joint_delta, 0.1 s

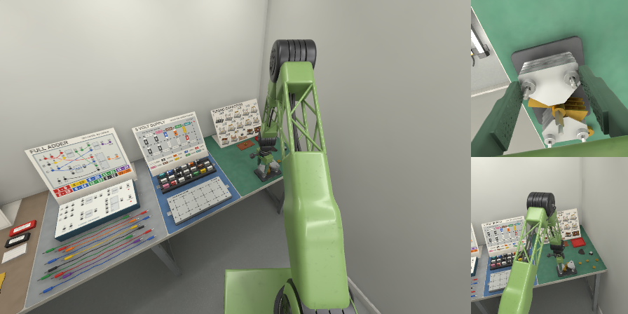R joints 0 53 113 -2 14 -115, 802 0 78, 2 -1 -100, 89 46 1, 68. Torso joints 816. Base. Head -1 44. Camera 22 193 919, 72 -1 -69, -2 -100 0

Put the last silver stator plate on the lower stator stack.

R500500500500500500510 E499500
